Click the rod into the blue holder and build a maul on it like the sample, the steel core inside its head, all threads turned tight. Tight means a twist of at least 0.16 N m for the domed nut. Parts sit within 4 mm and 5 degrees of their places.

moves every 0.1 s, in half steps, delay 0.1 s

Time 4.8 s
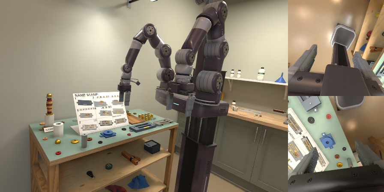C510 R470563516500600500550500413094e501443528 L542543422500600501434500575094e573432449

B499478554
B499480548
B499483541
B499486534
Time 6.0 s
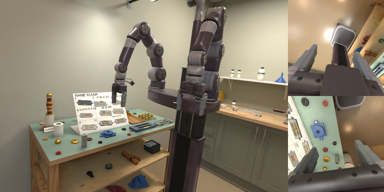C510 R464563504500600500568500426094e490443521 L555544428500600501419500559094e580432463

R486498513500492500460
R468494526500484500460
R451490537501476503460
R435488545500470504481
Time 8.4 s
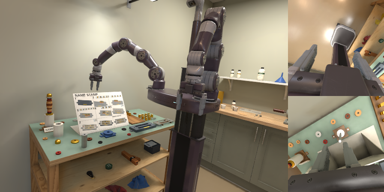C510 R399557589488598516589504545036e463462562 L555543429500600501419500559094e580432463

R506516519
R504504505503498499500
hold
hold
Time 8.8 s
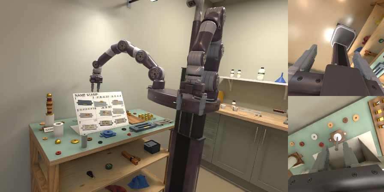C510 R400560593490598518587500549036e461465564 L555543429500600501419500559094e580432463

hold
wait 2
R501496498
hold
hold
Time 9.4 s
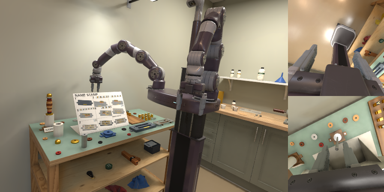C510 R400560593490598518587500549036e461465564 L555543429500600501419500559094e580432463

hold
R504518500
R504538500
R503552499
R502552501
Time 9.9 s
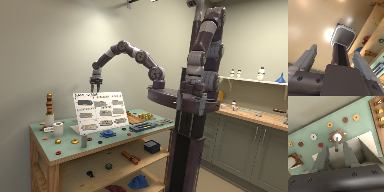C510 R400564593490598518587500549036e460468564 L555543429500600501419500559094e580432463

R504548500
R503536499
R503518499
hold
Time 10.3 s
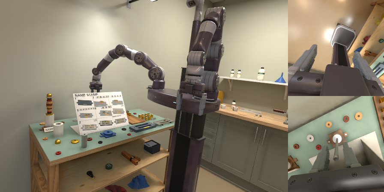C510 R400575593490598518587500549036e457474565 L555543429500600501419500559094e580432463

hold
R503498499500500500464
hold
hold
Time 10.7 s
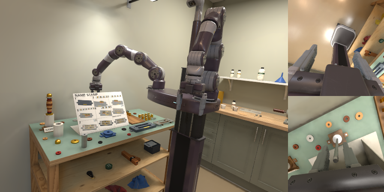C510 R400575593490598518587500549027e456474565 L555543429500600501419500559094e580432463

hold
R503494499
R501476498
R497454496501500503500
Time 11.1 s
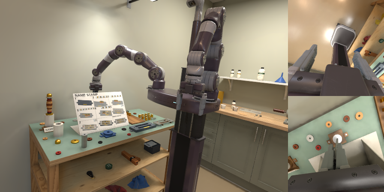C510 R400575593490598518587500549009e457474565 L555543429500600501419500559094e580432463

R485442485500500509500
R469438472497502514500
R453434457496502516500
R443432445496502520500
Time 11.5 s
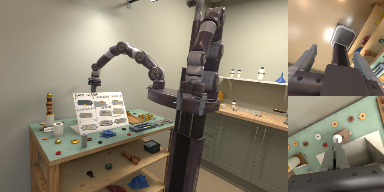C510 R395564589484597517587506548009e459468563 L555543429500600501419500559094e580432463

R441432435495502522500
R447432429495500522500
R453432426493500521500
R461432420493500521500
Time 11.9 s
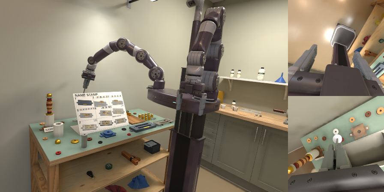C510 R383550575469594514586521547009e460463556 L554543429501600501419500559094e580432463

R470436416492498519500
R477438411493496517500
R490446407493496514500
R501452403493496512500
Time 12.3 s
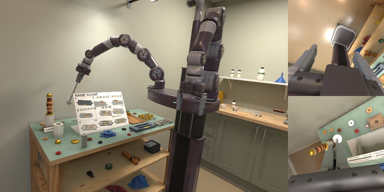C510 R376537556457590509581534547009e464457548 L555543429501600501419500559094e580432463

R516464402494494508500
R530478400495492504500
R549496406497492501500
R564512416502492496500
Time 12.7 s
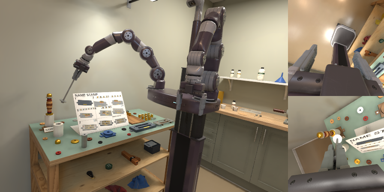C510 R379532535452588503577540549009e469451540 L554543429501600501419500559094e580432463

R577530432505492491500
R584542447505494487500
R592552463506494485500
R594556475508494484500
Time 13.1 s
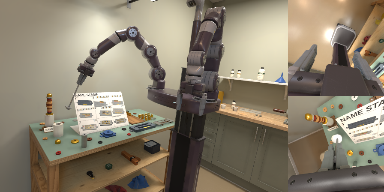C510 R395539522458591504577534554009e475448533 L555543428501600501419500559094e580432463

R594558489508496484500
R595558496507498483500
R596558503508500481500
R598556511508504481500
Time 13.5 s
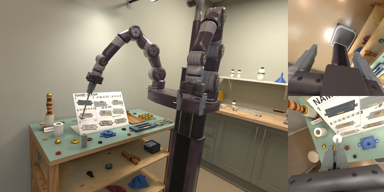C510 R414552519468594508579522558009e479447529 L555543428501600501419500559094e580432463

R599554518508506481500
R595550521507506483500e496504491 Le500502500
R588546522507508483500e493506492
R579538521504512484500
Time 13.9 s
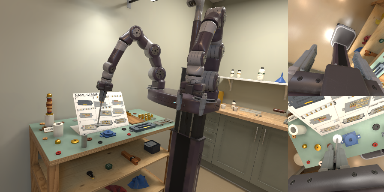C510 R434564523480597515583508555009e480448527 L555543428501600501419500559094e580432463

R562528519504512488500
R544518514502508492500
R526508507
R510500503501502498500
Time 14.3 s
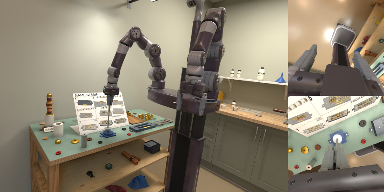C510 R445570526489598518587500550009e479450526 L555543428500600501419500559094e580432463

hold
hold
R501502498
R500504496
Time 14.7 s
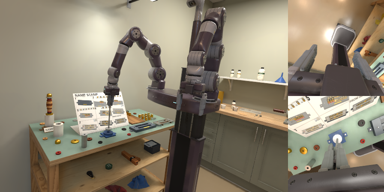C510 R446570526490598518587500549009e479450526 L555543428500600501419500559094e580433463

R502506496
R503506499
R503508499
R502508501
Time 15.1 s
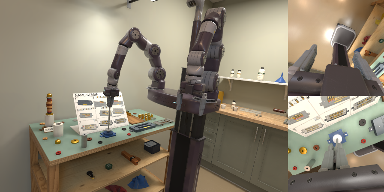C510 R446572525490598518587500549009e478451525 L555543428500600501419500559094e580432463

R502510501
R502508501
R502504501
hold
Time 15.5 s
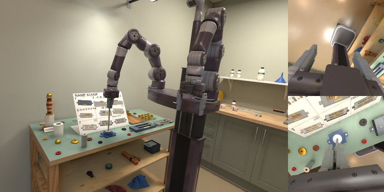C510 R446574525490598518587500549009e477453525 L555543428500600501419500559094e580433463

hold
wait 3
R504498502
hold
hold
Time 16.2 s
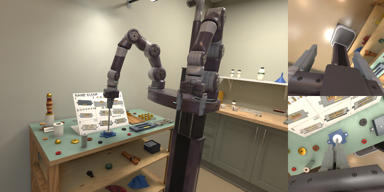C510 R446574525490598518587500549009e477453525 L555543428500600501419500559094e580432463

hold
R502504501
R502510501
R502512501
R504516502
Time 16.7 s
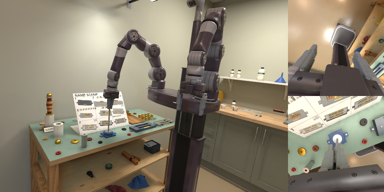C510 R446575525490598518587500549009e476454524 L555543428500600501419500559094e580432463

R502522501
R501526503
R502526501
hold
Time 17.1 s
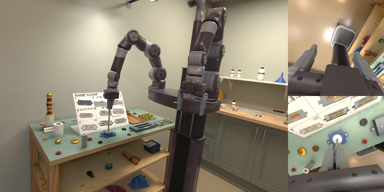C510 R446576526489598518587500549009e475455524 L555543429500600501419500559094e580432463

hold
hold
R502514501
R502508501
R504498502
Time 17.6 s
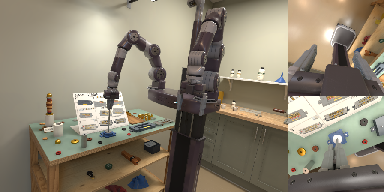C510 R446576525489598518587500549009e475455524 L555544429500600501419500559094e580433463

R504492502
R504490502
hold
hold
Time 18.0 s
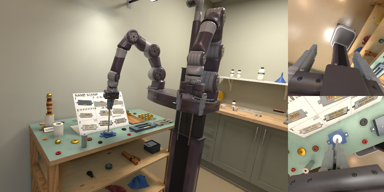C510 R446576526490598518587500549009e476455525 L554543428501600501419500559094e580433463

R504494502
R504498502500500500525
hold
hold
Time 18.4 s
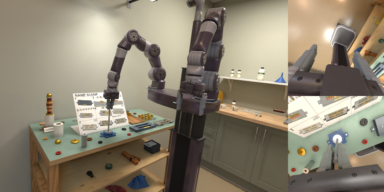C510 R446576526489598518587500549030e476455525 L555543428500600501419500559094e580432463

hold
R500496500
R503476499
R503452499500500500518
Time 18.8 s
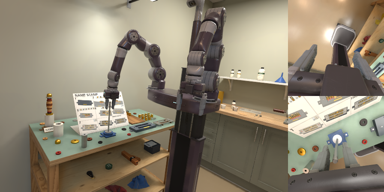C510 R446575526490598518587500549034e476455525 L555543428500600501419500559094e580432463

R501430498502498501500
R497422492504496502500
R487436473510488507500
R475460453519480512500
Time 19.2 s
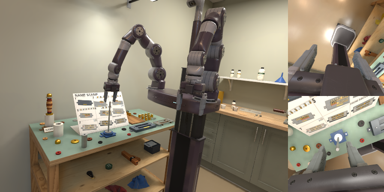C510 R445561524487597519586501551052e484446526 L555543429500600501419500559094e580432463

R461488441523476517500
R453512439523474517500
R450534440521472516500
R449550442518470517500
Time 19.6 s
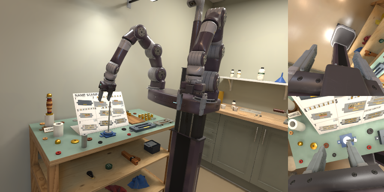C510 R437560512472591531575500566052e485448517 L555543428500600501419500559094e580432463

R454564442517470516500
R457574441517468516500
R461582441514468516500
R466584439511468517500
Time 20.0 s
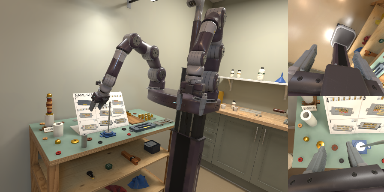C510 R427574499456583535559497580052e478463503 L555543428500600501419500559094e580432463

R474584439510468519500
R478578439508466520500
R484566440505468521500
R490552445501472519500
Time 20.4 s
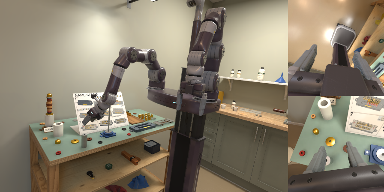C510 R421591486439573529540497591052e476484492 L555543428500600501419500559094e580432463

R495536454499478515500
R497524467499484511500
R498510483
hold
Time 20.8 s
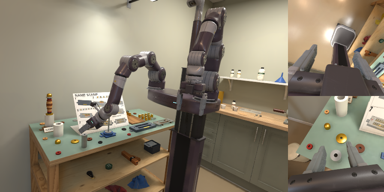C510 R420599477429567521528499596052e478496487 L555543428500600501419500559094e580432463

R502500501
hold
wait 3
R500500504
hold
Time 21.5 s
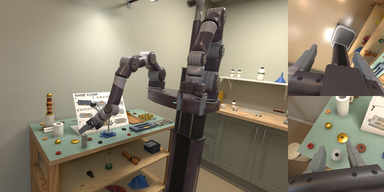C510 R419599477428567521527500596052e479497487 L555543428500600501419500559094e580432463

R501498503
hold
hold
R504516497
R505534496
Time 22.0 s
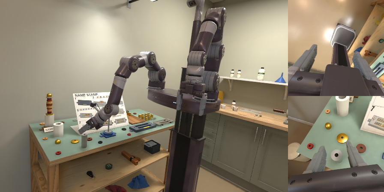C510 R419599477428567521527500596052e479497487 L555543428500600501419500559094e580432463

R504540497
R501534498
R500520500
hold
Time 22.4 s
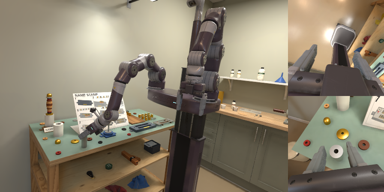C510 R420607476429567521528499596052e478504485 L555543428500600501419500559094e580432463

hold
R504498502498500499460
R502498501500500500460
R502498501500500500460
